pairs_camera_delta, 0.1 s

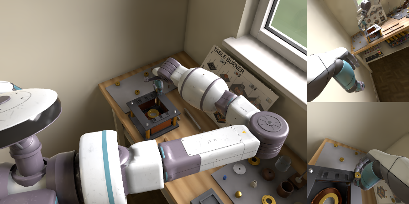R 26 -62 1347, -1 67 75, -16 -74 66, 17, tips 21 40 153, 34 78 154, 8 76 154. L -576 26 1108, 0 66 75, -75 50 -43, 58, tips 21 -19 153, 30 -97 154, 6 -97 155. Base. Camera 1100, 0 -66 -75

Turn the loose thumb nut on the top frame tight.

R: position x=-1 y=-1 z=+1 rotation rx=+0.0 ry=+14.9 rz=+16.0 grip=-15 thumb thumb_x=+2 thumb_y=+13 thumb_z=-4 index index_x=-1 index_y=-7 index_z=-2 middle middle_x=+0 middle_y=-5 middle_z=-2 | L: position x=+0 y=+0 z=+0 grip=-1 thumb thumb_x=+0 thumb_y=+0 thumb_z=+0 index index_x=+1 index_y=+0 index_z=+0 middle middle_x=+0 middle_y=+0 middle_z=-1 | base forward=+0 left=+0 turn_left=+0.0
